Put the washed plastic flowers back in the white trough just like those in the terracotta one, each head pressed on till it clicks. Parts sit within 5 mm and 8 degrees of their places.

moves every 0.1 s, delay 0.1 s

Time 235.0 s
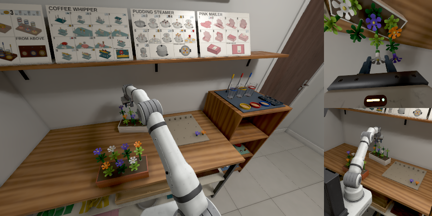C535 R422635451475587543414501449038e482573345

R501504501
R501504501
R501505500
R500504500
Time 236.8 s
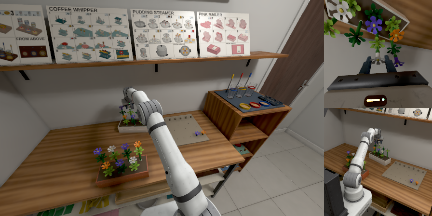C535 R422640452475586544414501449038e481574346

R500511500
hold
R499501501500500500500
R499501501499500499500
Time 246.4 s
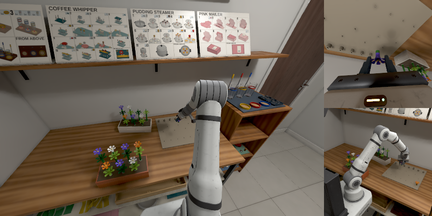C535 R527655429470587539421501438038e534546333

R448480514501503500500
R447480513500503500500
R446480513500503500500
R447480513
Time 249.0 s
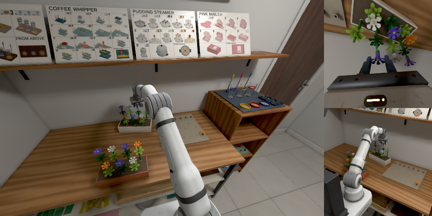C535 R440635451476587543414501449038e491564343

R501503501
R501503502500500501500
R501504501
R501504501
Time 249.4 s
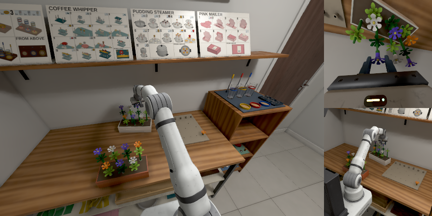C535 R440636452475587543414501449038e491564343

R501504500
R501503500
hold
R500501500
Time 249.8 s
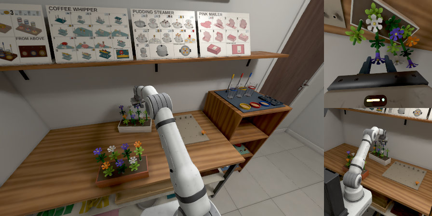C535 R440638452475587543414500449038e491565344

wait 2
R500502500
R500503500
R500505500
R500506500
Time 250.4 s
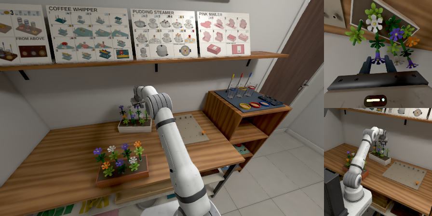C535 R440638452475587543414501449038e491565344

R500508500
R500509500
R500510500
R500512500
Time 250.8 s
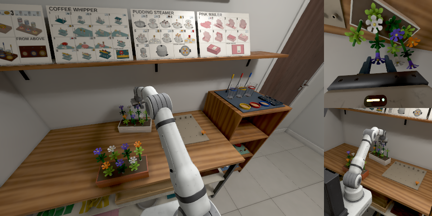C535 R440639452475586544414501449038e491565344

R500513500
R500511500
R500512500
hold
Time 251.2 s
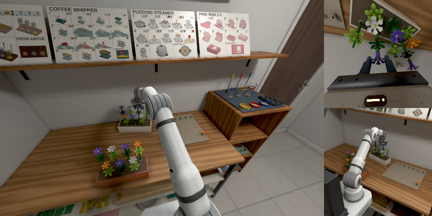C535 R440640452474586544414501449038e491565345

R499501501
hold
hold
hold
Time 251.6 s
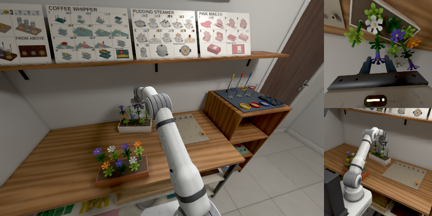C535 R440640452475587543414501449038e491565344

hold
hold
R500502500500500500511
hold
hold
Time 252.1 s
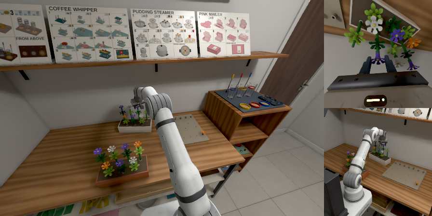C535 R440640452475587543414501449042e491565344

hold
R501495499
R501489498
R504479497
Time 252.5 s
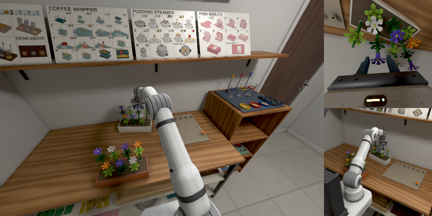C535 R441640452475587543414500449049e491565344

R508468494
R518465489499499500500
R531474483
R541486479500499500500
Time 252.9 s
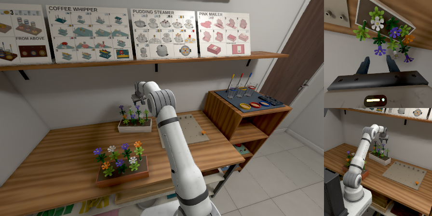C535 R446628449475587542414500448049e494559340

R547498477500499500500
R550505477500498500500
R552508479
R553508482499499499500
